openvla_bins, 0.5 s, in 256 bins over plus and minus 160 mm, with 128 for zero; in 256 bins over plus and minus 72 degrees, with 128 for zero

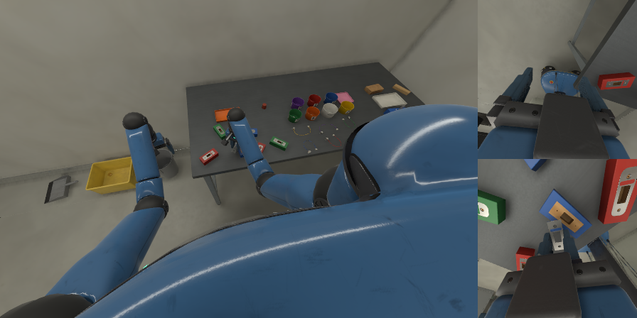R -16 -69 874, -2 51 86, 91 36 -20, 25. L -375 -23 773, 0 49 87, 92 -35 19, 94. Camera 788, 0 -49 -87

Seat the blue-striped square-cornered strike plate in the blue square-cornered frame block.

149 119 133 130 101 79 61 128 128 128 128 128 128 255
